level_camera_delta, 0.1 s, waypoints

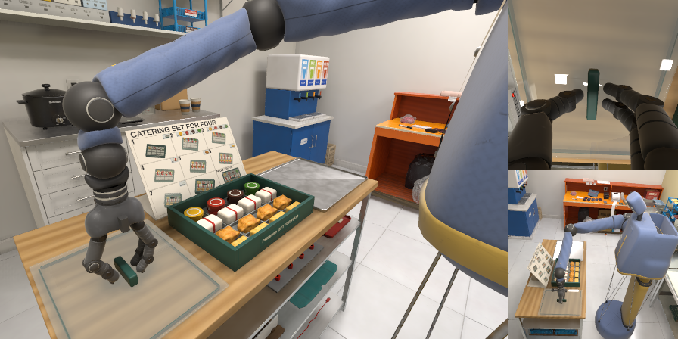R -280 434 463, 0 100 0, 68 0 73, 32, tips 0 -28 177, 15 27 178, -15 27 178. Base. Camera 471, 1 37 93, 100 -3 0

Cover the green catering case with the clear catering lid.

R500500500500500500489t500506500i500495500m500496500 B500500501
